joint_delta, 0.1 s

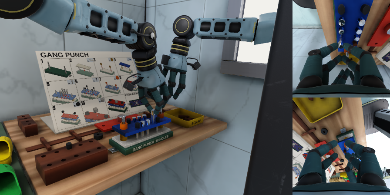R joints -6 37 -17 112 41 -84 -136, 368 -232 139, 6 19 -98, -95 31 0, 17, tips 19 -16 131, 19 17 131, -19 17 131, -19 -16 131. L joints 40 1 -87 77 -137 61 83, 333 -152 112, 3 -35 -94, 100 9 0, 8, tips 18 11 130, 19 -14 130, -19 -4 130, -19 7 130. Torso joints 907. Base. Camera -121 232 295, 77 -58 -25, -59 -80 3

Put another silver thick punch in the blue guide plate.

R500500500500500500500501t500500500i500499500m500499500r500501500 L500501500501500500500492t500494498i500510496m500510495r500489495 B500500500
